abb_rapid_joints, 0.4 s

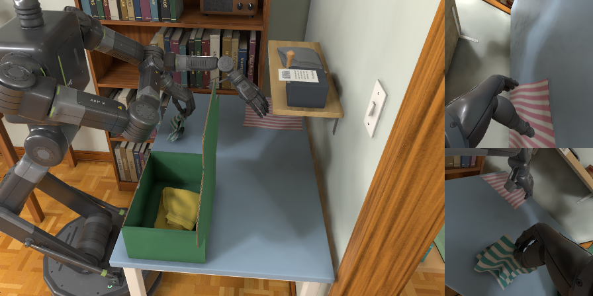R joints 61 -14 -86 84 22 -97 88, 383 199 863, 0 0 -100, 100 5 0, 0, tips 16 43 122, 21 58 125, 4 58 124, -12 54 122, -27 56 109. L joints 48 28 -29 53 67 -49 -80, 674 303 817, 47 19 -86, -44 90 -4, 96, tips 15 12 123, 21 -106 124, 4 -106 126, -13 -107 122, -28 -103 103. Torso joints 310. Base. Camera 526 -984 1623, 1 78 -62, 100 0 1
T_ROB_R: MoveAbsJ [61.1,-13.9,-86.5,84.1,22.0,-96.9,87.5], vmax, fine, tool0;
T_ROB_R: g_MoveTo 0.2;
T_ROB_R: Set_thumb [16.0,42.8,121.9];
T_ROB_R: Set_index [20.7,58.3,124.7];
T_ROB_R: Set_middle [4.3,57.9,124.1];
T_ROB_R: Set_ring [-12.5,54.0,121.8];
T_ROB_R: Set_little [-27.2,56.5,109.1];
T_ROB_L: MoveAbsJ [48.4,28.1,-29.4,52.8,66.9,-49.4,-80.2], vmax, fine, tool0;
T_ROB_L: g_MoveTo 96.0;
T_ROB_L: Set_thumb [14.6,11.7,123.1];
T_ROB_L: Set_index [21.1,-105.6,124.3];
T_ROB_L: Set_middle [3.7,-105.9,125.6];
T_ROB_L: Set_ring [-12.5,-107.0,121.9];
T_ROB_L: Set_little [-27.8,-102.9,103.1];
Set_torso [310.3];
Set_base [0.0,0.0,0.0];

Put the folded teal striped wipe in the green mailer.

T_ROB_R: MoveAbsJ [68.6,-12.3,-87.8,89.0,30.1,-97.5,89.3], vmax, fine, tool0;
T_ROB_R: g_MoveTo 0.0;
T_ROB_R: Set_thumb [15.9,48.7,119.8];
T_ROB_R: Set_index [20.4,52.2,122.6];
T_ROB_R: Set_middle [4.4,57.0,123.9];
T_ROB_R: Set_ring [-12.4,54.8,121.7];
T_ROB_L: MoveAbsJ [48.4,28.1,-29.4,52.8,66.9,-49.3,-80.3], vmax, fine, tool0;
T_ROB_L: Set_thumb [14.6,12.0,123.6];
T_ROB_L: Set_middle [3.8,-106.0,125.6];
T_ROB_L: Set_little [-28.1,-104.6,102.3];
